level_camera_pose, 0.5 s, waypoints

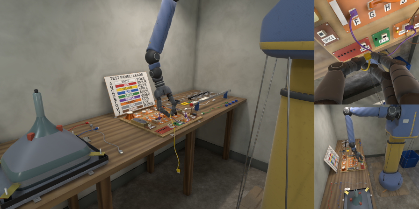R 80 406 1147, 33 92 -20, 89 -24 38, 0, tips 0 -12 175, 15 19 179, -15 -3 173. Base. Camera 1232, 0 29 96, 100 0 0
R520601537533592480589476538000t500500500i500500500m500500500 B500500500

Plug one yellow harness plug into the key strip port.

R520601537532593480590477538000t500524487i500475489m500492496
